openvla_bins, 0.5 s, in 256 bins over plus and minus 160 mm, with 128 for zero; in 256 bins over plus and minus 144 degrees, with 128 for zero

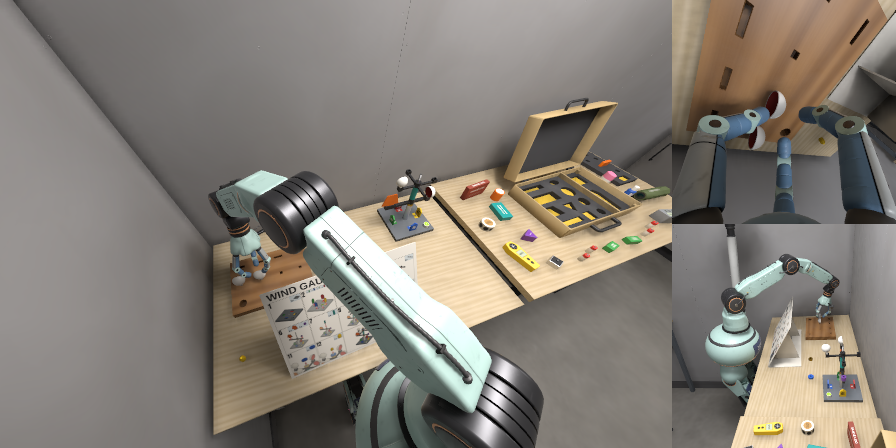R -266 148 744, 11 83 55, 30 49 -81, 40, tips 0 -28 146, 24 14 147, -24 14 146. Base. Camera 771, 0 -62 -78

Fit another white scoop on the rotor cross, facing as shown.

132 152 143 128 128 128 72 128 128 128 128 128 128 128 128 128 128 128 128
